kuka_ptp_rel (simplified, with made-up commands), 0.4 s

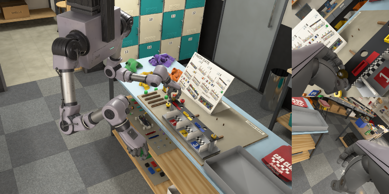R joints 9 18 125 16 -96 10, 481 -331 325, 0 0 -100, 100 0 0, 43, tips 15 18 124, 23 76 125, 5 76 125, -11 40 65, -27 38 59. L joints -18 1 118 -26 -76 49, 349 349 165, -1 0 -100, -68 -73 1, 21, tips 16 -29 124, 22 -65 125, 5 -65 124, -11 -40 62, -27 -37 56. Torso joints 783. Base. Camera 907 -1070 1203, -39 73 -57, 87 50 4

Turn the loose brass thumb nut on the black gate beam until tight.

R: PTP_REL {A1 0.03, A2 0.09, A3 -0.03, A4 0.06, A5 0.02, A6 0.03}
R: GRIP(42.3)
L: PTP_REL {A1 -8.19, A2 25.10, A3 5.07, A4 40.81, A5 16.10, A6 -34.05}
L: GRIP(6.1)
L: SET_thumb({thumb_x -0.9, thumb_y 7.9, thumb_z 4.1})
L: SET_index({index_x 0.0, index_y -4.7, index_z 2.0})
L: SET_middle({middle_x 0.0, middle_y -4.6, middle_z 2.4})
L: SET_ring({ring_x -0.1, ring_y -1.0, ring_z -3.3})
L: SET_little({little_x -0.1, little_y -1.0, little_z -3.4})
